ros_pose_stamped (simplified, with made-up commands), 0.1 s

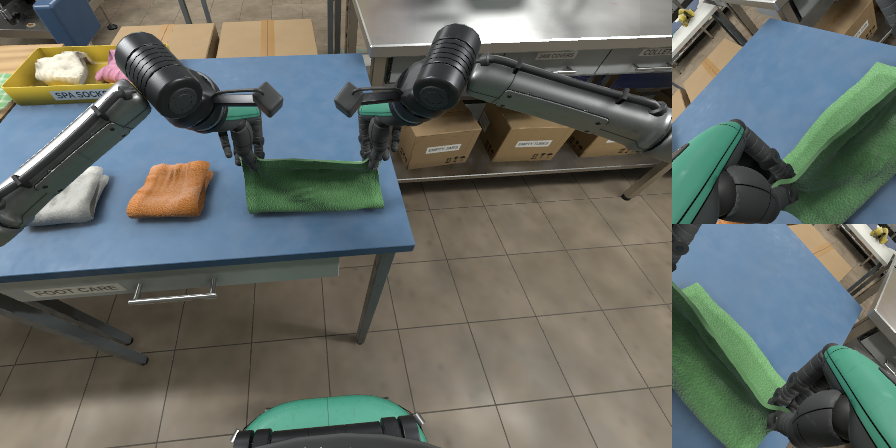R 526 -103 897, -7 1 -100, 96 27 -6, 0, tips 16 38 125, 23 52 126, 4 47 125, -12 46 121, -28 49 109. L 529 97 899, -6 -2 -100, -97 25 5, 0, tips 15 -43 124, 22 -52 126, 2 -48 125, -12 -47 122, -28 -49 109. Base. Head -5 47. Camera 140 -7 1266, 57 -5 -82, -8 -100 1
right_pose: {position: {x: 0.5257, y: -0.1033, z: 0.8973}, orientation: {x: -0.602, y: -0.797, z: 0.018, w: 0.029}}
right_gripper: {position: 0.0000}
right_thumb: {thumb_x: 0.0160, thumb_y: 0.0383, thumb_z: 0.1254}
right_index: {index_x: 0.0226, index_y: 0.0520, index_z: 0.1262}
right_middle: {middle_x: 0.0038, middle_y: 0.0467, middle_z: 0.1251}
right_ring: {ring_x: -0.0121, ring_y: 0.0465, ring_z: 0.1214}
right_little: {little_x: -0.0280, little_y: 0.0486, little_z: 0.1094}
left_pose: {position: {x: 0.5295, y: 0.0975, z: 0.8986}, orientation: {x: 0.612, y: -0.790, z: -0.012, w: 0.029}}
left_gripper: {position: 0.0000}
left_thumb: {thumb_x: 0.0150, thumb_y: -0.0426, thumb_z: 0.1240}
left_index: {index_x: 0.0217, index_y: -0.0521, index_z: 0.1262}
left_middle: {middle_x: 0.0021, middle_y: -0.0478, middle_z: 0.1245}
left_ring: {ring_x: -0.0125, ring_y: -0.0466, ring_z: 0.1218}
left_little: {little_x: -0.0280, little_y: -0.0487, little_z: 0.1093}
base: {forward: 0.0000, left: 0.0000, turn_left: 0.000}
head: {pan: -0.080, tilt: 0.820}

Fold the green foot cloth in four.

right_pose: {position: {x: 0.5410, y: -0.1035, z: 0.8876}, orientation: {x: -0.601, y: -0.794, z: 0.057, w: 0.075}}
right_thumb: {thumb_x: 0.0206, thumb_y: 0.0799, thumb_z: 0.1020}
right_index: {index_x: 0.0177, index_y: 0.0266, index_z: 0.1134}
right_middle: {middle_x: 0.0057, middle_y: 0.0357, middle_z: 0.1184}
right_little: {little_x: -0.0279, little_y: 0.0494, little_z: 0.1094}
left_pose: {position: {x: 0.5451, y: 0.0986, z: 0.8889}, orientation: {x: 0.611, y: -0.787, z: -0.052, w: 0.073}}
left_thumb: {thumb_x: 0.0206, thumb_y: -0.0791, thumb_z: 0.1026}
left_index: {index_x: 0.0183, index_y: -0.0260, index_z: 0.1129}
left_middle: {middle_x: 0.0052, middle_y: -0.0381, middle_z: 0.1189}
left_ring: {ring_x: -0.0125, ring_y: -0.0474, ring_z: 0.1218}
left_little: {little_x: -0.0279, little_y: -0.0495, little_z: 0.1093}
